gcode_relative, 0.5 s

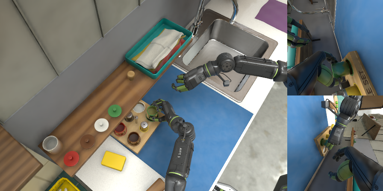R 632 -244 175, 75 3 -66, -4 100 0, 43, tips 15 18 125, 24 75 125, 6 76 125, -10 40 66, -21 39 60. L 657 -88 81, 77 32 -55, -42 91 -6, 46, tips 15 -15 124, 24 -75 125, 6 -76 125, -10 -43 56, -22 -41 51. Base. Camera 427 283 1038, 29 -38 -88, -79 -61 0

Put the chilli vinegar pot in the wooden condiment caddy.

T1 G91 G1 X0.0 Y0.0 Z0.0 A0.0 B0.0 C0.0 S42.8
T2 G91 G1 X-0.9 Y0.2 Z-9.3 A0.0 B0.0 C0.0 S30.8
